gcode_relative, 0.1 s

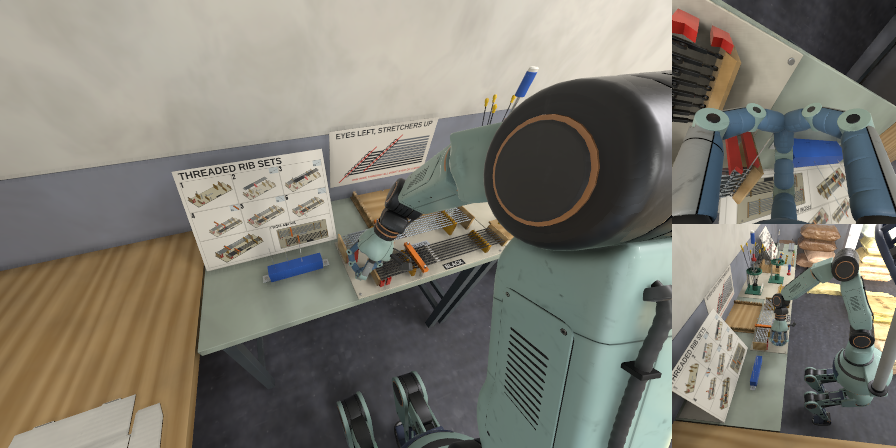R 397 20 47, -3 41 -91, -1 91 41, 0, tips 0 -7 133, 6 4 134, -6 4 134. Base. Head -18 45. Camera 86 185 586, 67 -22 -71, -31 -95 0

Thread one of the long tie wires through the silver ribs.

G91 G1 X2.2 Y0.1 Z0.4 A0.0 B0.0 C0.0 S0.3
